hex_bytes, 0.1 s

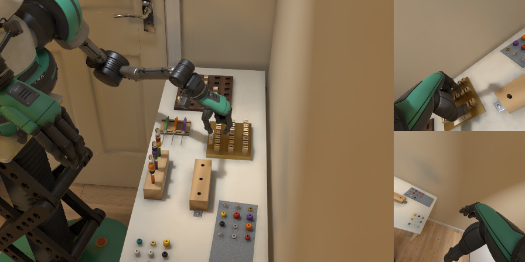R -256 557 591, -1 100 0, 95 1 -31, 96, tips 15 -12 123, 21 106 124, 4 106 125, -13 107 122, -28 104 102. L 59 938 1059, 1 100 0, -100 1 8, 16, tips 15 -26 124, 15 -69 125, 7 -44 70, -10 -40 64, -22 -40 57. Base. Camera 1036, 0 66 75, 100 0 0

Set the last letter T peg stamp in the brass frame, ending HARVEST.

8008008008008008000008008008008008008008008008008008008008008008007387F075D800800800D4480080080080080080080080280C800800800800800800800800800
